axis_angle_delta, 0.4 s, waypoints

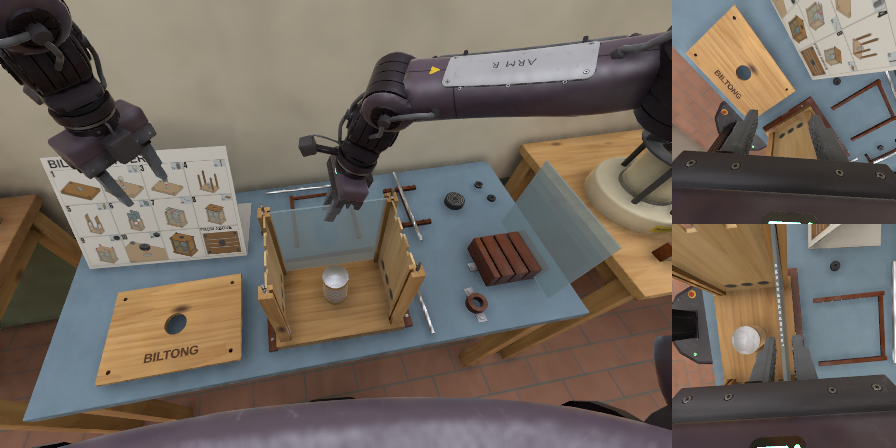R 511 -16 258, -3 34 -94, 100 9 0, 18. L 496 292 373, 0 0 -100, 82 -57 0, 59. Base. Head -4 54. Camera 130 -4 742, 58 -4 -81, -7 -100 0

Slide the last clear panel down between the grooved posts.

right position: -0.3 -2.8 5.0; rotation: 0.00 -0.03 -1.00 2.0
left position: 0.0 0.0 0.0
base: 0.0 0.0 0.0
